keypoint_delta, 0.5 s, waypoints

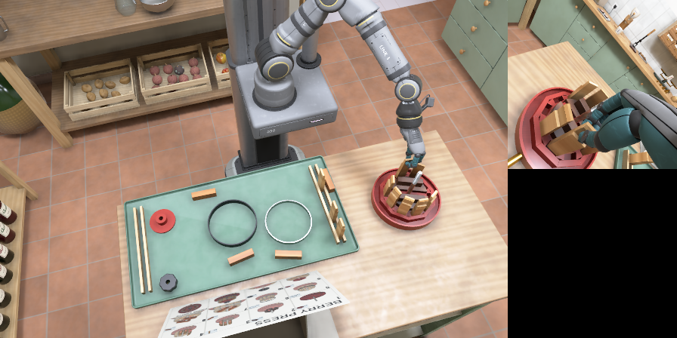R 395 988 617, 0 100 -1, 21 -1 -98, 3, tips 13 33 105, 18 49 106, 4 49 105. Base. Camera 1128, -5 85 52, 100 5 0

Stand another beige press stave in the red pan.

R501509500500499496498499504t500512496i499493497m500495498 B500500500
